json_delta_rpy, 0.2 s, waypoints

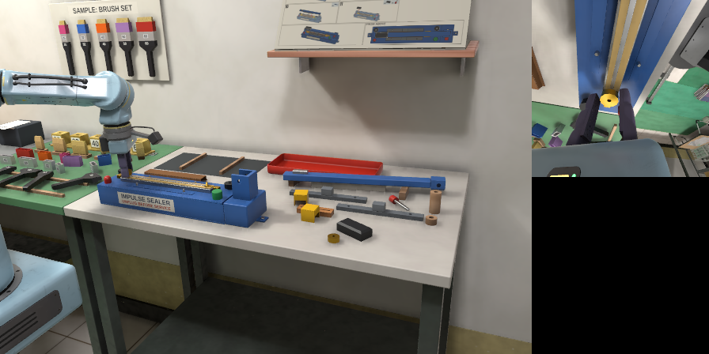R 538 93 80, 1 0 -100, -89 -46 -1, 30. Base. Camera -286 -693 454, 84 41 -35, 42 -90 -5

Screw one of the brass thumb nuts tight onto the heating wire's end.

{"arm": {"position": {"x": 3.0, "y": -4.2, "z": 0.0}, "rotation": {"roll": 0.0, "pitch": 0.0, "yaw": 20.0}, "grip": 0.52}}
